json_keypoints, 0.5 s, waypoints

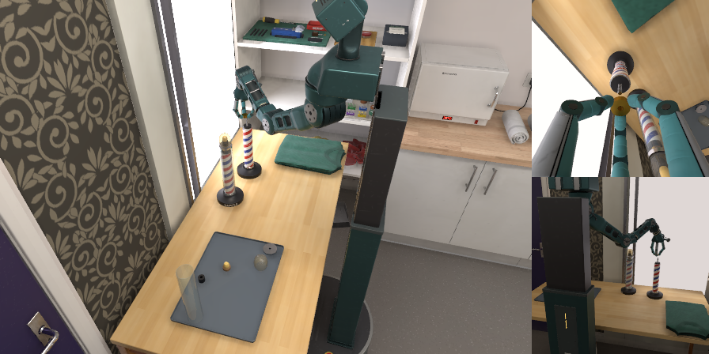R 506 -413 353, 0 0 -100, -43 90 0, 24, tips 0 -20 152, 18 10 152, -17 10 152. Base. Camera -56 1059 1271, 23 -73 -64, -96 -29 -1
{"arm": {"points": [505.0, -412.4, 472.9, 515.1, -432.6, 353.0, 496.0, -393.0, 352.8], "thumb": [0.0, -19.8, 152.0], "index": [18.2, 10.5, 152.2], "middle": [-17.4, 10.1, 152.1]}, "base": [0.0, 0.0, 0.000]}

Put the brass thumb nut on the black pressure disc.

{"arm": {"points": [499.4, -422.6, 459.6, 506.1, -435.7, 339.6, 493.8, -410.1, 339.5], "thumb": [0.0, -11.8, 148.9], "index": [11.6, 4.1, 149.0], "middle": [-10.3, 2.0, 147.9]}, "base": [0.1, 0.0, -0.001]}
